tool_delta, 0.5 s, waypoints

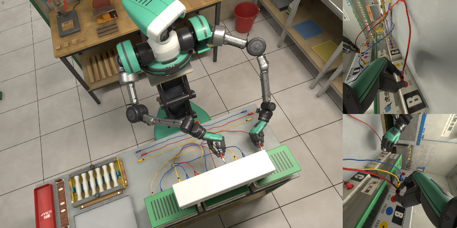R 100 1112 338, 27 57 -77, 94 0 33, 2, tips 15 36 124, 16 60 125, 7 45 63, -10 43 56, -21 42 51. L 340 1306 443, 26 54 -80, 95 1 31, 2, tips 14 -35 124, 16 -59 126, 7 -45 63, -10 -43 56, -22 -42 51. Base. Camera 1370, -11 88 45, 99 12 0

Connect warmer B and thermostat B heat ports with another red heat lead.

R498499501499500500498t501506498i501493498m500500500r500500500l500500501 L500500500501500501498t502490497i501510497m500500501r500500501l500500500 B500500500
